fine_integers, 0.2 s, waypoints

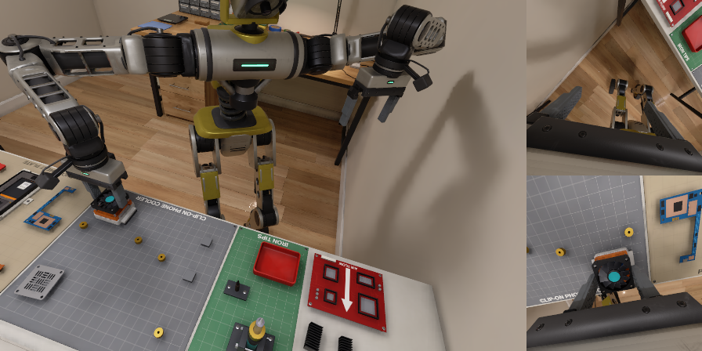R 274 -397 62, 0 0 -100, -56 -83 0, 59. L 319 231 260, 0 0 -100, -1 -100 0, 110. Base. Camera 741 -228 571, -64 31 -70, 32 94 13
27365,-39660,6181,30020,-9202,62,5880,31850,23106,26043,31399,-121,3,11000,0,0,0

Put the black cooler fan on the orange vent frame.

27365,-39660,5681,30023,-9201,71,4981,31851,23103,26044,31399,-121,2,11000,-10,0,0
